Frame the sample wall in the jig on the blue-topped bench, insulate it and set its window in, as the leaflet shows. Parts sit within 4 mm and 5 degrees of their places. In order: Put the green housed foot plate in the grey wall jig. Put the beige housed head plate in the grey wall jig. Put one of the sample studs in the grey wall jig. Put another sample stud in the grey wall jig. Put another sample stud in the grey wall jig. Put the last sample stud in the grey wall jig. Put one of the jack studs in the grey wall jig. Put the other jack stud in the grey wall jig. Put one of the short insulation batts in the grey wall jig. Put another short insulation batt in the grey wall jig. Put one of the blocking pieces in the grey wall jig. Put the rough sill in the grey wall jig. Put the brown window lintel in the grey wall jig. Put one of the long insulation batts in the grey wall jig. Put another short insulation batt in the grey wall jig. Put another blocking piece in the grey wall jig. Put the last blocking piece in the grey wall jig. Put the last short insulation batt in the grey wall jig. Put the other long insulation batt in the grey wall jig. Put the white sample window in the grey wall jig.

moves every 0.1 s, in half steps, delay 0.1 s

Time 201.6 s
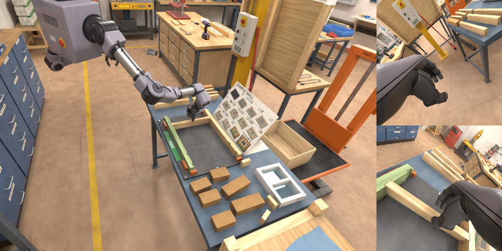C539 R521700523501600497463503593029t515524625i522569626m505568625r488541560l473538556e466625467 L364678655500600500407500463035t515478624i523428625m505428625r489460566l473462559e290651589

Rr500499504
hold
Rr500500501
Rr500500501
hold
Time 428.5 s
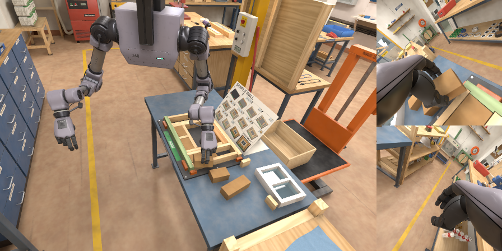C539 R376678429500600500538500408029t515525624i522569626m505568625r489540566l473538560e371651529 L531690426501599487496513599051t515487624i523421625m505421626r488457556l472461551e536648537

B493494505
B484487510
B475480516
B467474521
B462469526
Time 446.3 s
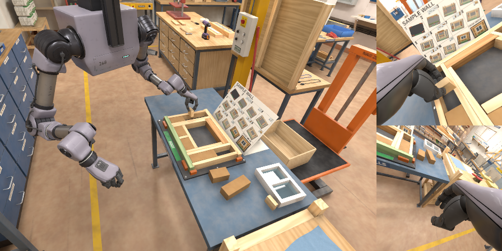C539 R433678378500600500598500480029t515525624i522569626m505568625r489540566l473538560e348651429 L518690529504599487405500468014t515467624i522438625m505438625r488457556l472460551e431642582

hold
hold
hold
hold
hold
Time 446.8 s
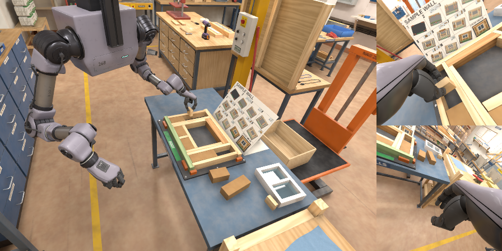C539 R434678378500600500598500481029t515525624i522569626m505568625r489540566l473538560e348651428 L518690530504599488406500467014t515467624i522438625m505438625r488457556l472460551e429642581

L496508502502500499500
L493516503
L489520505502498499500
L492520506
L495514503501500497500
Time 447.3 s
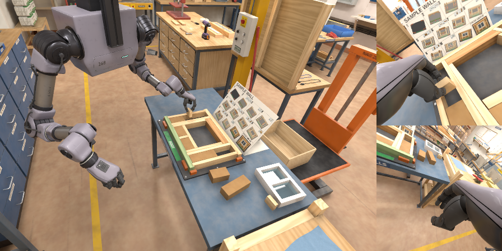C539 R434678378500600500598500481029t515525624i522569626m505568625r489540566l473538560e348651428 L517693531505599489406500466014t515467624i522438625m505438625r488457556l472460551e427642580

L498510501
L500510500
L501510502
L499508503
L498506505
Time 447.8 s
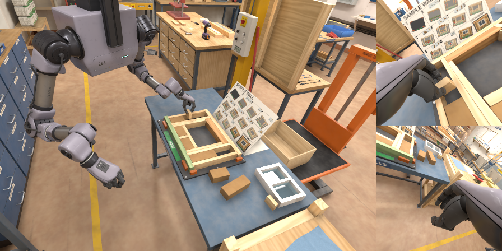C539 R434678378500600500598500481029t515525624i522569626m505568625r489540566l473538560e348651428 L516696531506599489406502466014t515467624i522438625m505438625r488457556l472460551e425642579

L499508503
L500510500503500501500
L502512495511498504500
L502510490516498506500
L503506492511500506500
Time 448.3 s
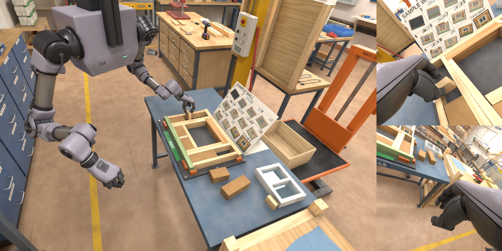C539 R434678378500600500598500481029t515525624i522569626m505568625r489540566l473538560e348651428 L516698532505600492406502466014t515467624i522438625m505438625r488457556l472460551e425644576

L501502497
hold
hold
hold
hold
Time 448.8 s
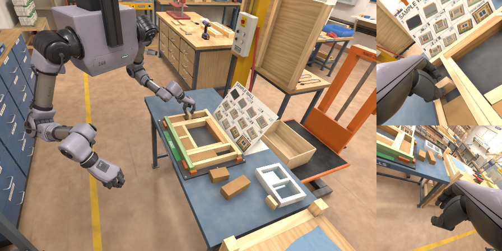C539 R434678378500600500598500481029t515525624i522569626m505568625r489540566l473538560e348651428 L516699531502600497406501466014t515467624i522438625m505438625r488457556l472460551e425646572

hold
L502498499
hold
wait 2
L502514499503500501500
L502528499504500500500
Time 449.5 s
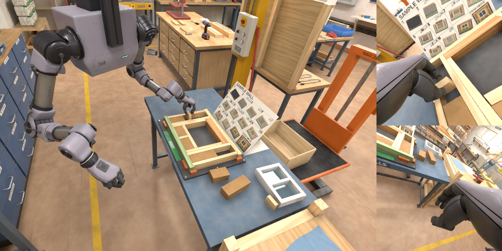C539 R434678378500600500598500481029t515525624i522569626m505568625r489540566l473538560e348651428 L516699531502600497406501466014t515467624i522438625m505438625r488457556l472460551e425646572

L503534496505500502500
L501532497505500502500
L501522497
L500514500
hold
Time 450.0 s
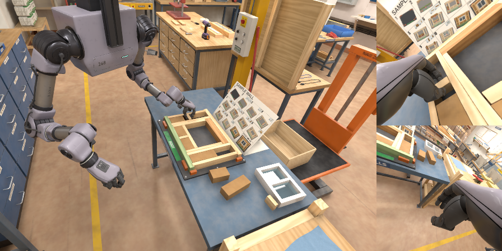C539 R434678378500600500598500481029t515525624i522569626m505568625r489540566l473538560e348651428 L517707530501600501406501466014t515467624i522438625m505438625r488457556l472460551e426648568

hold
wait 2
L500502500t501490497i500505499m500505498
Lt500499500i500501500m500501500
L499502498t500501500i500499500m500499500
hold
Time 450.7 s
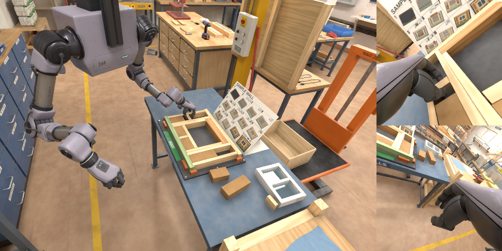C539 R434678378500600500598500481029t515525624i522569626m505568625r489540566l473538560e348651428 L517708530501600501406501466016t515468624i522438626m505438626r488457556l472460551e426648567

L500500500t500500499i500499500m500499500
L501498502499500503500t500501500i500499500m500499500
L506488504493498514500t500505500i500495500m500495500
L508480503489498529500t500509500i501492500m500492500r500502505l500501504
L504486500486500537500t500510500i501490500m500490500r500501505l501503505
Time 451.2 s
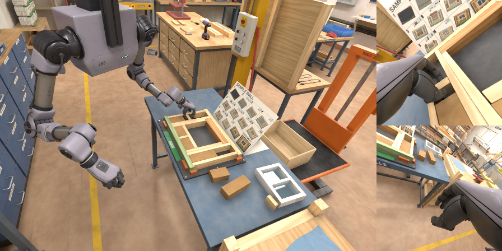C539 R433678378500600500598500481029t515525624i522569626m505568625r489540566l473538560e348651428 L517707530497600499406497466021t515471624i522435625m505435626r488457556l472460551e428648569

L496502497486500537500t500510500i501489500m500489500r500501505l501502506
L490512498486498537500t500510500i501489500m500489500r500501505l500501504
L490514498486498537500t500509500i501491500m500491500r500501505l500500503
L489510496489500529500l500500502
L484506494492500521500i500498500
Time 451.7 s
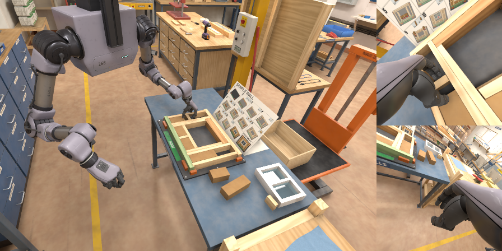C539 R434678378500600500598500481029t515525624i522569626m505568625r489540566l473538560e348651428 L515707530465593487413462467053t515487624i524419626m505419626r489460564l473462558e446645580

L478504490
L476502491
L476502491
L481500491
L489500496
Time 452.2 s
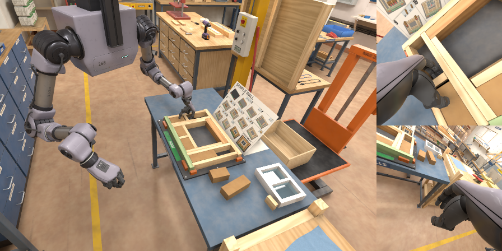C539 R434678378500600500598500481029t515525624i522569626m505568625r489540566l473538560e348651428 L509708527456588483417453469058t514489624i524417626m505417626r489460566l473462559e445645580

L497498499
L501488502502500495500
L501472502504500485500
L497450499509500476500
L496436497511500471500
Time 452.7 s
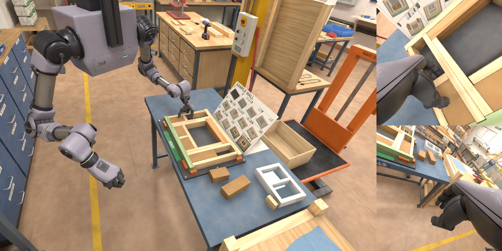C539 R434678378500600500598500481029t515525624i522569626m505568625r489540566l473538560e348651428 L508706527459590484416456468058t514489624i524416626m505416626r489460566l473462559e441646579

L496454497509500481500
L498482501
hold
hold
hold
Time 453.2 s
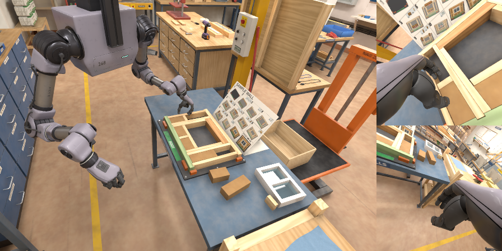C539 R434678378500600500598500481029t515525624i522569626m505568625r489540566l473538560e348651428 L508696527474596490410472466058t514489624i524416626m505416626r489460566l473462559e433647574

B500502496
B499505490
B498509483
B497512476
B496515469
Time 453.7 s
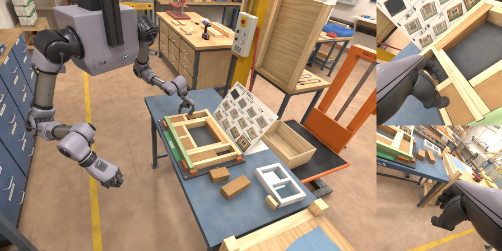C539 R431678379500600500598500479029t515525624i522569626m505568625r489540566l473538560e347651431 L510696526473596491409472468058t514489624i524416626m505416626r489460566l473462559e436647575

B496518462
B495521455
B495524449
B494528443
B494531438
